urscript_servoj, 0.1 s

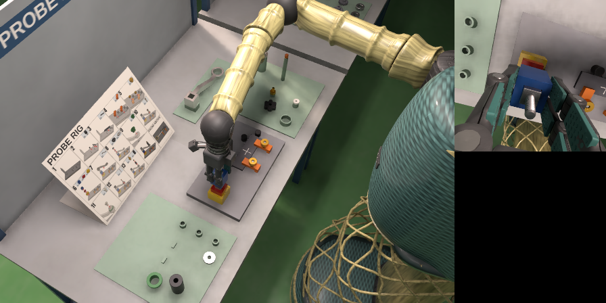R joints 90 23 85 110 89 85 -82, 622 87 156, -1 0 -100, -19 -98 1, 40. Torso joints 751. Base. Camera 401 727 1281, 16 -53 -83, -95 -31 1
servoj([1.5721, 0.3944, 1.4787, 1.9140, 1.5537, 1.4890, -1.4281])
rq_move(165)
set_torso([0.751])
set_base([0.000, 0.000, 0.0000])

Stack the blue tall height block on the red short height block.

servoj([1.5520, 0.3923, 1.4531, 1.9116, 1.5242, 1.4648, -1.4265])
rq_move(194)
